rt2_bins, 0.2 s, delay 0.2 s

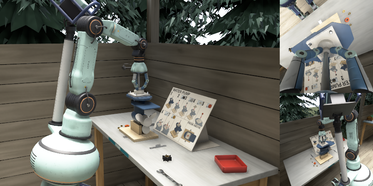R 344 94 1015, 0 0 -100, 89 46 0, 22, tips 0 -19 146, 17 10 146, -15 9 147. Base. Camera -430 -1376 1313, 46 87 -20, 88 -47 0

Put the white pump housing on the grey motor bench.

0 128 128 152 128 128 128 243 128 128 128 129 128 128 128 128 128 128 128 128
